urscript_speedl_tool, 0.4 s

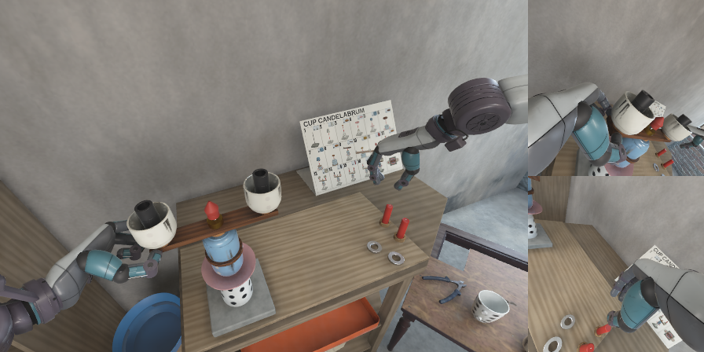R 304 431 520, 1 100 -1, -71 1 70, 32, tips 21 32 153, 33 84 155, 9 84 154. L -234 362 294, 88 37 31, 33 0 -94, 19, tips 24 -30 133, 25 -85 135, 9 -55 78. Camera 652, -6 59 80, 100 10 0

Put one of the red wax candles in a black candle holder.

speedl(in_tool([-0.113, -0.026, 0.144, 0.00, 0.00, -0.09]), a=5) # right
rq_move(187) # right
set_thumb([0.000, 0.000, 0.000]) # right
set_index([0.000, 0.000, 0.000]) # right
set_middle([0.000, 0.000, 0.000]) # right
speedl(in_tool([0.000, 0.000, 0.000, 0.00, 0.00, 0.00]), a=5) # left
rq_move(245) # left
set_thumb([0.000, 0.000, 0.000]) # left
set_index([0.000, 0.000, 0.000]) # left
set_middle([0.000, 0.000, 0.000]) # left
